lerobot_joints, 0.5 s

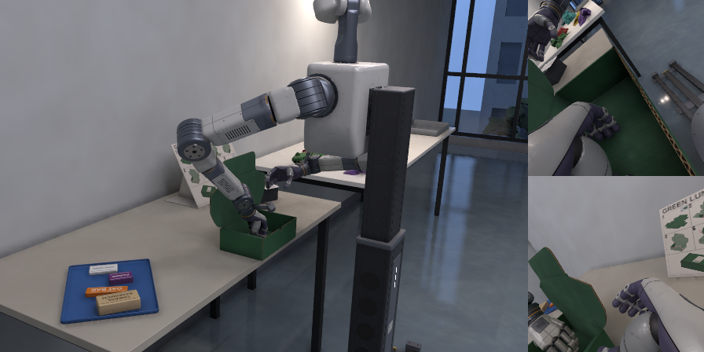R joints -13 36 2 88 118 -64 -30, 397 -244 941, -17 90 -40, 96 25 15, 57, tips 15 11 125, 21 83 125, 4 82 125, -12 83 121, -27 85 109. L joints 68 24 -133 100 11 -14 51, 327 19 797, 0 -1 -100, -10 100 0, 60, tips 15 -6 124, 21 -82 125, 4 -80 124, -13 -84 121, -28 -85 109. Torso joints 849. Base. Camera -541 1512 1509, 48 -84 -26, -86 -50 3
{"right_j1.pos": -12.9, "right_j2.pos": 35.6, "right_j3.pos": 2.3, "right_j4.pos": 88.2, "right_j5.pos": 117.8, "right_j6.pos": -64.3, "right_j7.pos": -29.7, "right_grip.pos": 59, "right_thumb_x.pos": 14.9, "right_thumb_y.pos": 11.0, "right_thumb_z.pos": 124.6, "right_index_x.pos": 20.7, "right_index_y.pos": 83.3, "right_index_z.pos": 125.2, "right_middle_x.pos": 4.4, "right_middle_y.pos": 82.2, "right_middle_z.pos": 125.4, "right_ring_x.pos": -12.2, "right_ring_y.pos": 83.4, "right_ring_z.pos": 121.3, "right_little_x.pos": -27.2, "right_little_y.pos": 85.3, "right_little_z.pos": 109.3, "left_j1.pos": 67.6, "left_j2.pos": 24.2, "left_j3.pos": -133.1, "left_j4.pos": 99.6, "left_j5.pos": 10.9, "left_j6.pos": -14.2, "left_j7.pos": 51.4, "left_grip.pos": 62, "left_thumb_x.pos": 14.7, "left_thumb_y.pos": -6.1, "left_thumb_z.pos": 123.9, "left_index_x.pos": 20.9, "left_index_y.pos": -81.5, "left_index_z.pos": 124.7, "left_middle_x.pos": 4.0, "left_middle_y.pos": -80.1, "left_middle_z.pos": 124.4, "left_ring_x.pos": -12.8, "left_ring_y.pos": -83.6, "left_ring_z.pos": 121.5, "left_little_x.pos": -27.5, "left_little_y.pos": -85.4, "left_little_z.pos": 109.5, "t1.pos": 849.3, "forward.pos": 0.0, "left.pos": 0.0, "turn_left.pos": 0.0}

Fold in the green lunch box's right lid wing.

{"right_j1.pos": -6.7, "right_j2.pos": 30.2, "right_j3.pos": -0.9, "right_j4.pos": 83.8, "right_j5.pos": 117.4, "right_j6.pos": -55.0, "right_j7.pos": -16.4, "right_grip.pos": 59, "right_thumb_x.pos": 15.0, "right_thumb_y.pos": 11.6, "right_thumb_z.pos": 124.6, "right_index_x.pos": 20.7, "right_index_y.pos": 83.8, "right_index_z.pos": 125.0, "right_middle_x.pos": 4.5, "right_middle_y.pos": 81.9, "right_middle_z.pos": 125.2, "right_ring_x.pos": -12.2, "right_ring_y.pos": 83.6, "right_ring_z.pos": 121.3, "right_little_x.pos": -27.2, "right_little_y.pos": 85.4, "right_little_z.pos": 109.3, "left_j1.pos": 65.9, "left_j2.pos": 24.3, "left_j3.pos": -132.8, "left_j4.pos": 97.6, "left_j5.pos": 9.9, "left_j6.pos": -13.4, "left_j7.pos": 51.0, "left_grip.pos": 46, "left_thumb_x.pos": 15.7, "left_thumb_y.pos": -18.1, "left_thumb_z.pos": 124.4, "left_index_x.pos": 20.8, "left_index_y.pos": -78.6, "left_index_z.pos": 125.1, "left_middle_x.pos": 4.0, "left_middle_y.pos": -81.6, "left_middle_z.pos": 124.9, "left_ring_x.pos": -13.0, "left_ring_y.pos": -83.5, "left_ring_z.pos": 121.3, "left_little_x.pos": -27.4, "left_little_y.pos": -85.3, "left_little_z.pos": 109.5, "t1.pos": 848.3, "forward.pos": 0.0, "left.pos": 0.0, "turn_left.pos": 0.0}
